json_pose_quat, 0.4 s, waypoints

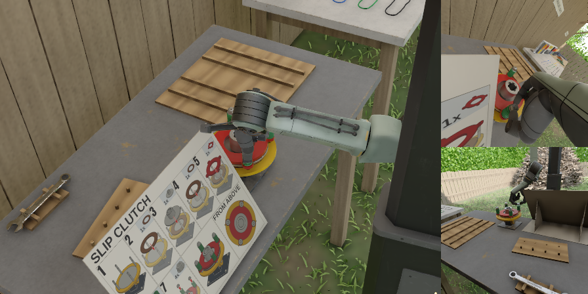R 99 460 144, 0 0 -100, 96 28 0, 8, tips 22 36 129, 24 73 131, 8 54 76, -14 51 67. Base. Camera -866 82 1149, 66 31 -69, 37 -93 -6
{"arm": {"position": [0.099, 0.460, 0.144], "rotation": [0.001, 0.598, 0.801, 0.001], "gripper": 0.008, "thumb": [0.022, 0.036, 0.129], "index": [0.024, 0.073, 0.131], "middle": [0.008, 0.054, 0.076], "ring": [-0.014, 0.051, 0.067]}, "base": [0.000, 0.000, 0.000]}

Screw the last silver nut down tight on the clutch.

{"arm": {"position": [0.100, 0.462, 0.143], "rotation": [-0.004, 0.374, 0.928, 0.000], "gripper": 0.013, "thumb": [0.022, 0.033, 0.129], "index": [0.023, 0.078, 0.131], "middle": [0.008, 0.053, 0.083], "ring": [-0.014, 0.048, 0.076]}}
